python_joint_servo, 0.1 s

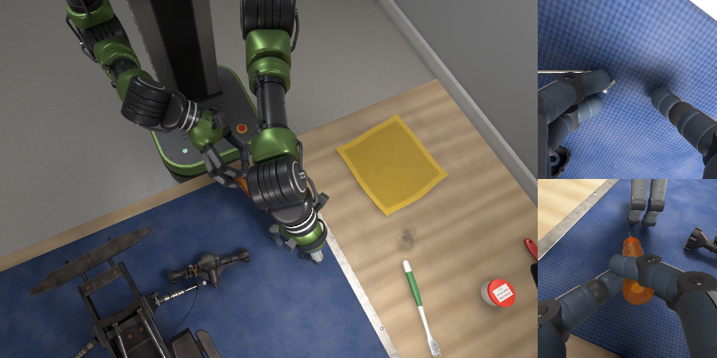R joints -6 0 118 47 -77 48, 605 -62 68, 87 25 -42, 38 -89 24, 0, tips 0 -8 142, 12 -4 141, -12 20 148. L joints -23 55 40 -31 -66 -126, 779 -24 17, 6 -4 -100, 91 42 3, 35, tips 0 28 146, 12 -22 146, -12 -27 147. Torso joints 546. Camera 847 -165 722, -30 21 -93, 44 90 6
right.servo_j([-0.111, -0.001, 2.066, 0.826, -1.345, 0.834])
right.gripper.move(0.000)
right.move_thumb(0.000, -0.008, 0.142)
right.move_index(0.012, -0.004, 0.141)
right.move_middle(-0.012, 0.020, 0.148)
left.servo_j([-0.405, 0.967, 0.703, -0.537, -1.151, -2.191])
left.gripper.move(0.035)
left.move_thumb(0.000, 0.028, 0.146)
left.move_index(0.012, -0.022, 0.146)
left.move_middle(-0.012, -0.027, 0.147)
torso.move(0.546)

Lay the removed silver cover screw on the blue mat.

right.servo_j([-0.119, 0.070, 2.076, 0.787, -1.459, 0.951])
right.move_thumb(0.000, 0.010, 0.133)
right.move_index(0.012, -0.011, 0.137)
right.move_middle(-0.012, -0.014, 0.131)
left.servo_j([-0.406, 0.960, 0.705, -0.542, -1.147, -2.187])
left.gripper.move(0.037)
left.move_thumb(0.000, 0.027, 0.146)
left.move_index(0.012, -0.028, 0.147)
left.move_middle(-0.012, -0.026, 0.146)
